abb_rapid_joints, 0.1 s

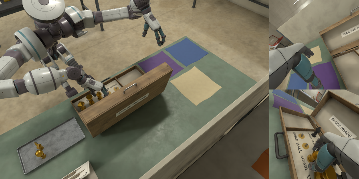R joints -34 129 68 129 62 -54 58, 658 -80 52, 4 -1 -100, 86 51 3, 53, tips 22 21 153, 30 94 155, 6 95 154. L joints 120 60 -47 104 71 -98 35, 752 369 308, 0 0 -100, -100 0 0, 119, tips 22 14 152, 30 -130 154, 6 -130 154. Torso joints 278. Base. Camera 1358 -429 1056, -43 43 -79, 74 67 -4
T_ROB_R: MoveAbsJ [-34.0,128.9,68.1,128.7,61.7,-53.7,58.4], vmax, fine, tool0;
T_ROB_R: g_MoveTo 53.1;
T_ROB_R: Set_thumb [21.6,21.0,153.4];
T_ROB_R: Set_index [29.6,94.2,154.7];
T_ROB_R: Set_middle [6.1,94.7,154.3];
T_ROB_L: MoveAbsJ [120.1,60.0,-47.4,103.9,71.3,-98.0,34.8], vmax, fine, tool0;
T_ROB_L: g_MoveTo 119.0;
T_ROB_L: Set_thumb [21.5,13.7,151.9];
T_ROB_L: Set_index [29.9,-129.6,153.6];
T_ROB_L: Set_middle [5.8,-130.1,154.5];
Set_torso [278.3];
Set_base [0.0,0.0,0.0];

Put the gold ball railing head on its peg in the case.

T_ROB_R: MoveAbsJ [-32.5,128.6,70.0,128.5,65.3,-55.0,56.4], vmax, fine, tool0;
T_ROB_R: g_MoveTo 53.0;
T_ROB_R: Set_thumb [21.6,21.1,153.4];
T_ROB_R: Set_index [29.6,94.2,154.6];
T_ROB_R: Set_middle [6.2,94.8,154.2];
T_ROB_L: MoveAbsJ [120.0,60.0,-47.4,103.9,71.3,-97.9,34.8], vmax, fine, tool0;
Set_torso [279.3];
Set_base [0.0,-0.1,0.0];
